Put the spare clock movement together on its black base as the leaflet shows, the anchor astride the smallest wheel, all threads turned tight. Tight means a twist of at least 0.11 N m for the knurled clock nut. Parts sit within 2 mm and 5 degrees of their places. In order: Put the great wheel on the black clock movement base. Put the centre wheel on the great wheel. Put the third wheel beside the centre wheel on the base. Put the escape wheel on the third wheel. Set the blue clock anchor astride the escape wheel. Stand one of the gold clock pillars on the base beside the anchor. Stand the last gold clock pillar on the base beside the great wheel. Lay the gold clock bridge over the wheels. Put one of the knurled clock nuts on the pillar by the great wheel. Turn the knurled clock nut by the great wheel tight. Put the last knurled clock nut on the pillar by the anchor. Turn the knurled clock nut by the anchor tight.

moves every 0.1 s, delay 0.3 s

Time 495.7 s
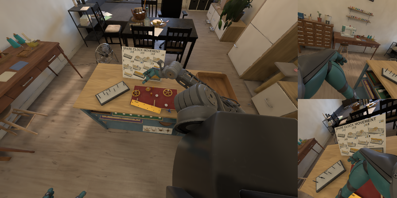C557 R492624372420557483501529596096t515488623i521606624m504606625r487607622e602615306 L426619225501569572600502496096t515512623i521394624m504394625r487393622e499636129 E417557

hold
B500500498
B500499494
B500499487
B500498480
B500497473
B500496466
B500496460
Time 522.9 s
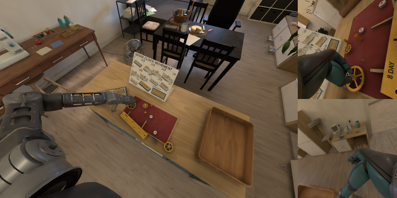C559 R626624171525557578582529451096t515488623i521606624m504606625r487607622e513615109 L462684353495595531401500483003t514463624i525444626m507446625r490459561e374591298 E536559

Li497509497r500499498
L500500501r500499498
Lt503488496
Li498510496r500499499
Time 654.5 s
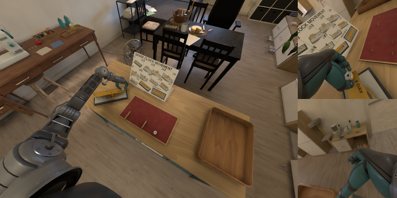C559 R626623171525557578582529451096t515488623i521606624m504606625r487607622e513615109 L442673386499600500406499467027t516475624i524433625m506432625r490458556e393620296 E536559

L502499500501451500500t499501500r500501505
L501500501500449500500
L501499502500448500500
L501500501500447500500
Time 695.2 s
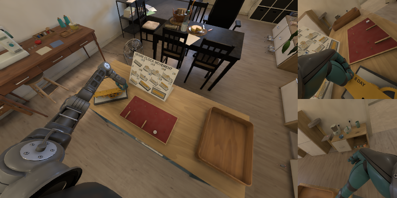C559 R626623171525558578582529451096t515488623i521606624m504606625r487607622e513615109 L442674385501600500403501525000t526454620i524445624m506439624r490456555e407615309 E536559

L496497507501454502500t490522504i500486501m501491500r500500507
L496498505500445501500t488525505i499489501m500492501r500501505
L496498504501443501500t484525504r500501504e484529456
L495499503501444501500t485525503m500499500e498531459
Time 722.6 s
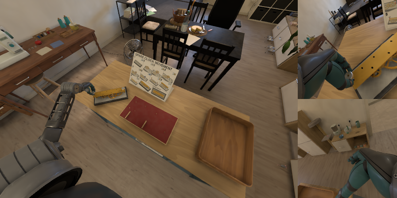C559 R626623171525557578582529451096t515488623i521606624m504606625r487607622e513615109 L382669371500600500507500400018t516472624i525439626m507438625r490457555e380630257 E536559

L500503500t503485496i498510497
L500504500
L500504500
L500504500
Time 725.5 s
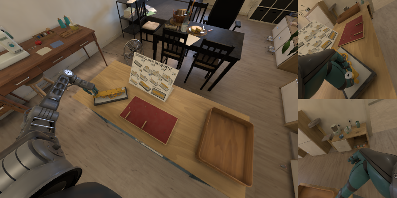C559 R626624171525557578582529451096t515488623i521606624m504606625r487607622e513615109 L383672371500600501400500505017t517471624i525439626m506439625r490457555e377609291 E536559

L501500500500483500500t501500500i500501500m500501500
L501501500499466500500t500502500i500498500m500498500
L500501500499452500500t501504500i500496500m500496500
L499500499500444500500t501508500i501488500m500490500r500501503
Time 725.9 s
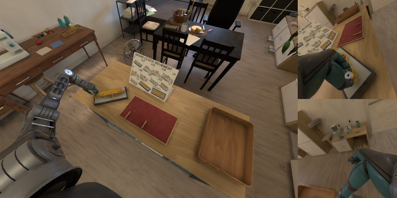C559 R626624171525557578582529451096t515488623i521606624m504606625r487607622e513615109 L382672371500600500400500502018t516471624i525439626m507438625r490457555e377609291 E536559

L499499499501443501500t500508499i499489499r500502506
L499499500501446500500t499503500i499494500r500503506
L500499501501449500500t499499500r500501506
L500499501501450500500r500500504e510519474
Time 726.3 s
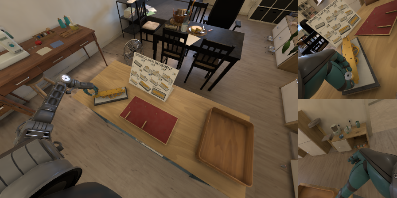C559 R626624171525557578582529451096t515488623i521606624m504606625r487607622e513615109 L383673371500600499416499446028t516477624i525433626m507433625r490457556e372616273 E536559

L501499500501450500500r500500503
L502500500501449500500r500500502
L502500501500447500500
L501499502500444500500
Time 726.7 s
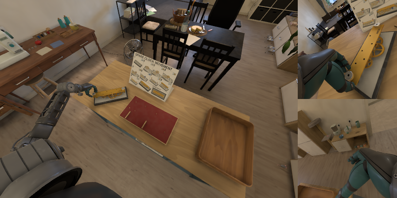C559 R626624171525557578582529451096t515488623i521606624m504606625r487607622e513615109 L382672371500600499474499403037t515480624i524427626m507428625r490460564e373623258 E536559

L501499501500443501500
L501500501499443501500
L501500501499443501500
L501499501499443501500e541503546
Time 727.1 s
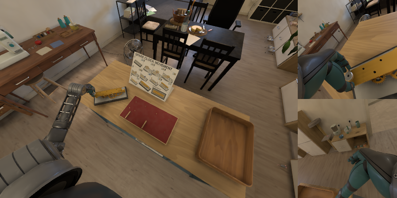C559 R626623171525557578582529451096t515488623i521606624m504606625r487607622e513615109 L382672371501600500547500412036t515479624i524427626m507428625r490460566e386634258 E536559

L502499501499443501500
L501499501499443500500
L501500501499443500500
L502499501498453500500
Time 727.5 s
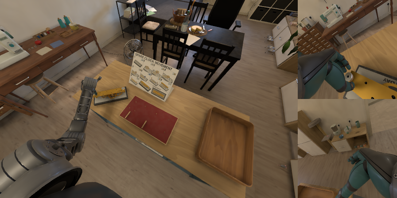C559 R626623171525557578582529451096t515488623i521606624m504606625r487607622e513615109 L382672371500600501596500472036t515479624i524427626m507428625r490460566e403640273 E536559

L502499500498474500500
L501500499
hold
hold
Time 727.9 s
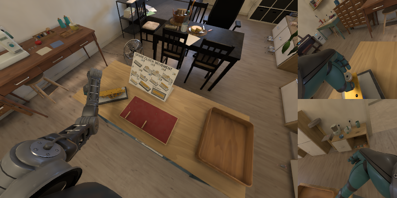C559 R626624172525557578582529451096t515488623i521606624m504606625r487607622e513615109 L382672371500600501586500551036t515479624i524427626m507428625r490460566e418633294 E536559

hold
hold
L500500501
hold
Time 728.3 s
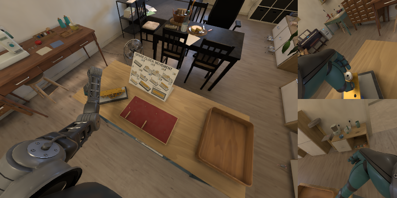C559 R626624171525557578582529451096t515488623i521606624m504606625r487607622e513615109 L382672371500600500585500553036t515479624i524427626m507428625r490460566e418633294 E536559

hold
hold
hold
L500500498500501500500t500495500i499507499m500505500
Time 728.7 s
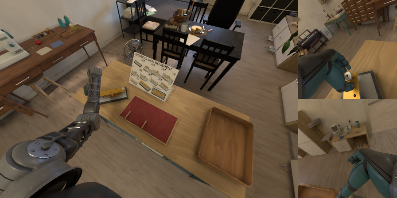C559 R626624171525557578582529451096t515488623i521606624m504606625r487607622e513615109 L382672371500600500585500553036t515479624i524427626m507428625r490460566e418633295 E536559

L500500497500503500500
L500501497500505500500i500506500m500505500
L500501499500507500500t500496500i500504500m500505500e493504492
L500500500500512500500i500504500m500505500
L500500500500518500500t500496500i500505500m500501500
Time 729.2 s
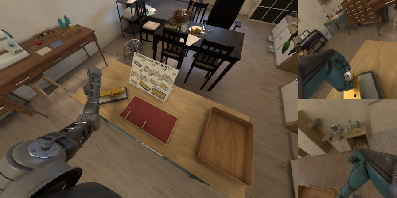C559 R626624171525557578582529451096t515488623i521606624m504606625r487607622e513615109 L382672371500600500586500551028t515476624i524432625m507432625r490460566e418633294 E536559

L500500500500533500500t500499500i500505500m500499500
L500501500500546499500t500498499i500501499m500502499
L500501499500554499500t500492498i499503499m499507498r500500498
L500501499500555500500t501485496i499505498m499510497r500500497e461504453
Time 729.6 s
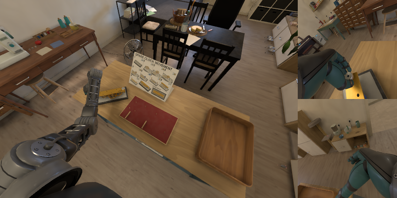C559 R626624171525557578582529451096t515488623i521606624m504606625r487607622e513615109 L382672370500600500593500536021t515472624i524437625m507435626r490460566e415636289 E536559

L500501499501555500500t500483496i499507498r500500497
L500501499500555499500i499508498m500509497r500500497
L499501499500556499500t499484495r500500497
L499501500500556499500r500500497e456477473
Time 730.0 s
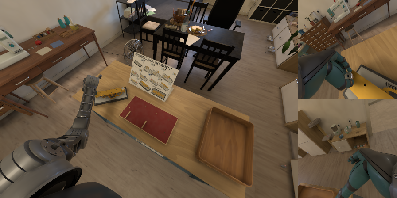C559 R626623171525557578582529451096t515488623i521606624m504606625r487607622e513615109 L382672371499600499591500458018t516471624i524438625m506437625r490460564e398639267 E536559

L498501499501555499500r500500497
L498501499500554499500
L498501499500552499500r500499497
L497501500500550499500e477473513
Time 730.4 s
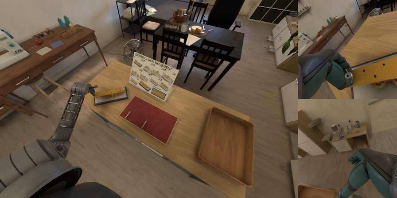C559 R626624171525557578582529452096t515488623i521606624m504606625r487607622e513615109 L383672371499600499543500410017t516470624i524439625m506437625r490460560e385634258 E536559

L497501500500549499500
L498501500500549499500i498508497r500499499
L498501500500551499500
L498502500499554499500
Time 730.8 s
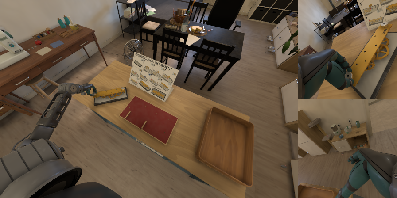C559 R626624171525557578582530452096t515488623i521606624m504606625r487607622e513615109 L383672371499600500470499405017t516470624i524438625m506437625r490459557e372621258 E536559

L498501501499554499500
L499501501499551500500
L499500501500543500500
L498500501500526500500
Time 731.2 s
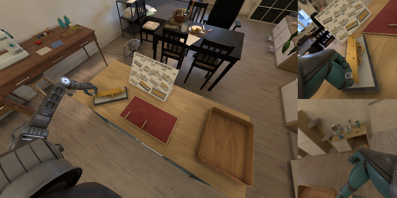C559 R626623171525557578582529451096t515488623i521606624m504606625r487607622e513615109 L383672371500600500414500449017t516471624i523439625m506437625r490458556e370614273 E536559

hold
L499500501499501500500
L499500501t498484495r500499500
hold
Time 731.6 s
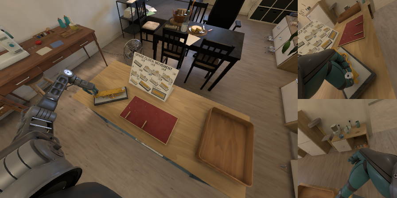C559 R626623171525557578582529451096t515488623i521606624m504606625r487607622e513615109 L382672371500600501400500504017t517471624i524438625m506437625r490458556e376607290 E536559

L500500500500500500500
hold
L500500501
hold
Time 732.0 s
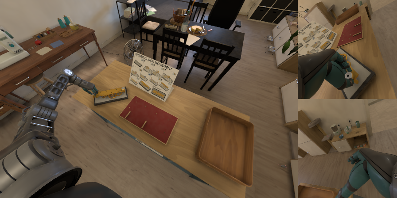C559 R626623171525557578582529451096t515488623i521606624m504606625r487607622e513615109 L382672371500600500400500506017t516471624i523438625m506437625r490457556e376607291 E536559

L500500501500498500500t498488497i499506499m500506498
L500500501500491500500t499496499i500502499m500502499
L499501501499482500500t500501500i500499500m500499500
L499501501499466500500t500503500i500497500m500497500
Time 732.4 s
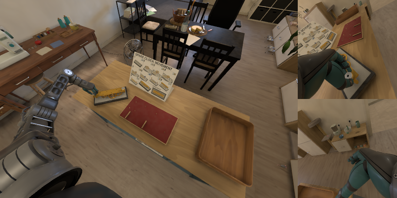C559 R626623171525557578582529451096t515488623i521606624m504606625r487607622e513615109 L382672371500600501400500506017t516471624i523438625m506437625r490457556e376607291 E536559

L499501501499452501500t500505500i500495500m500495500
L499500499500446500500t500506500i500493500m500494500r500502504
L499499499501445500500t500503500r500501505
L500499500501448500500r500501505e503523456
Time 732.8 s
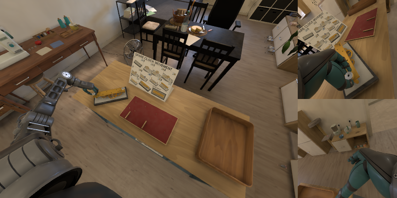C559 R626623172525557578582529451096t515488623i521606624m504606625r487607622e513615109 L382672371500600500404500472023t515474624i524435625m506435625r490457556e373610284 E536559

L500499501501451500500r500501505e510524465
L501500501501452500500t500499500r500501505
L501500500500451500500r500501504
L501500501500450500500e525527491
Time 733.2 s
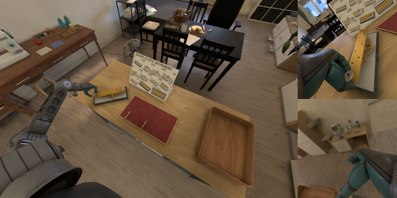C559 R626624171525557578582529451096t515488623i521606624m504606625r487607622e513615109 L382672371500600499448499414033t515478624i524429625m506430626r490458561e370618264 E536559

L502500501500447500500
L502500501500444500500
L501500501500443501500
L501500501499443501500
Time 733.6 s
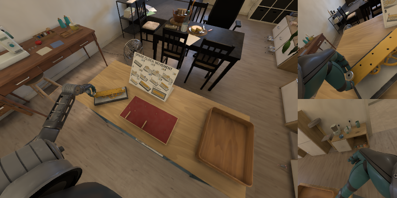C559 R626624171525557578582529451096t515488623i521606624m504606625r487607622e513615109 L382672371500600500515500401032t515477624i524429625m506430626r490460566e377627256 E536559

L501500501499443501500e541512539
L501500501499443501500
L501500501499443501500
L502500500499443500500
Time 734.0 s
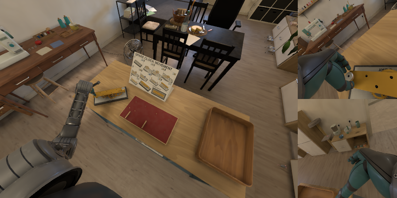C559 R626623171526557578582529451096t515488623i521606624m504606625r487607622e513615109 L382672371501600501581500442032t515477624i524429625m506430626r490460566e394638263 E536559

L502499500498443500500e534483553
L501499500498449500500
L500499500498469500500
L501500499499489500500
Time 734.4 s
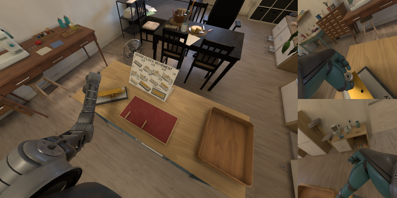C559 R626623171525557578582529451096t515488623i521606624m504606625r487607622e513615109 L382672371500600502598499518032t515477624i524429625m506430626r490460566e410639281 E536559

hold
hold
hold
L500500501500502500500t500498500i500502500m500503500
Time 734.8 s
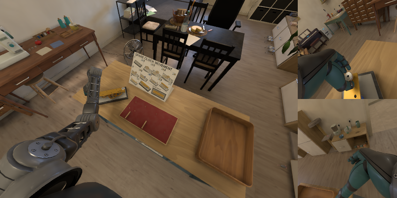C559 R626624171525557578582529451096t515488623i521606624m504606625r487607622e513615109 L382672370500600501585500553032t515477624i524429625m506430626r490460566e417633294 E536559

L500500501500504500500t500496500i500505500m500505500
L501500500500505500500t500496500i500505500m500505500
L501500500500507500500t499496500i500505500m500506500
L500500500500512500500t499496500i500505500m500501500
